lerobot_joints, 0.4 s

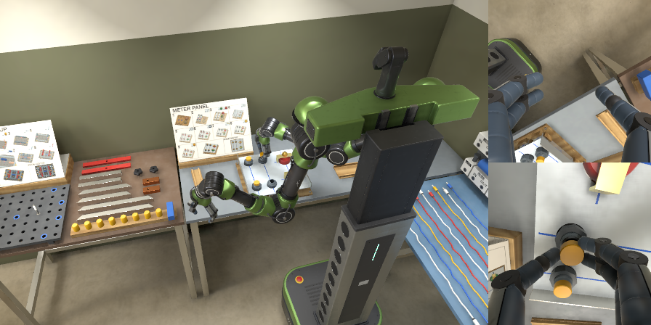R joints -48 39 61 -23 -67 -143, 559 248 110, 0 0 -100, -97 -23 0, 21, tips 0 -18 144, 12 19 146, -12 20 146. L joints 86 8 126 24 -100 153, 152 635 200, 0 0 -100, 67 74 0, 64, tips 0 41 145, 12 -40 146, -12 -40 146. Torso joints 658. Base. Camera -859 701 1423, 71 -18 -68, -25 -97 -2
{"right_j1.pos": -47.8, "right_j2.pos": 38.8, "right_j3.pos": 61.3, "right_j4.pos": -23.2, "right_j5.pos": -67.2, "right_j6.pos": -142.9, "right_grip.pos": 16, "right_thumb_x.pos": 0.0, "right_thumb_y.pos": -18.4, "right_thumb_z.pos": 144.1, "right_index_x.pos": 11.5, "right_index_y.pos": 18.6, "right_index_z.pos": 145.6, "right_middle_x.pos": -11.5, "right_middle_y.pos": 20.0, "right_middle_z.pos": 146.0, "left_j1.pos": 86.3, "left_j2.pos": 7.9, "left_j3.pos": 126.3, "left_j4.pos": 23.9, "left_j5.pos": -100.0, "left_j6.pos": 152.9, "left_grip.pos": 51, "left_thumb_x.pos": 0.0, "left_thumb_y.pos": 41.0, "left_thumb_z.pos": 145.2, "left_index_x.pos": 11.5, "left_index_y.pos": -39.9, "left_index_z.pos": 146.5, "left_middle_x.pos": -11.5, "left_middle_y.pos": -39.9, "left_middle_z.pos": 146.4, "t1.pos": 658.1, "forward.pos": 0.0, "left.pos": 0.0, "turn_left.pos": 0.0}

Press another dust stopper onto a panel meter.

{"right_j1.pos": -47.7, "right_j2.pos": 38.8, "right_j3.pos": 60.1, "right_j4.pos": -23.4, "right_j5.pos": -66.0, "right_j6.pos": -142.5, "right_grip.pos": 4, "right_thumb_x.pos": 0.0, "right_thumb_y.pos": -5.4, "right_thumb_z.pos": 140.1, "right_index_x.pos": 11.5, "right_index_y.pos": 7.8, "right_index_z.pos": 141.8, "right_middle_x.pos": -11.5, "right_middle_y.pos": 5.2, "right_middle_z.pos": 141.0, "left_j1.pos": 86.3, "left_j2.pos": 7.9, "left_j3.pos": 126.3, "left_j4.pos": 23.9, "left_j5.pos": -100.0, "left_j6.pos": 153.0, "left_grip.pos": 51, "left_thumb_x.pos": 0.0, "left_thumb_y.pos": 41.2, "left_thumb_z.pos": 145.2, "left_index_x.pos": 11.5, "left_index_y.pos": -39.7, "left_index_z.pos": 146.5, "left_middle_x.pos": -11.5, "left_middle_y.pos": -39.7, "left_middle_z.pos": 146.4, "t1.pos": 658.1, "forward.pos": -0.2, "left.pos": 0.0, "turn_left.pos": 0.0}
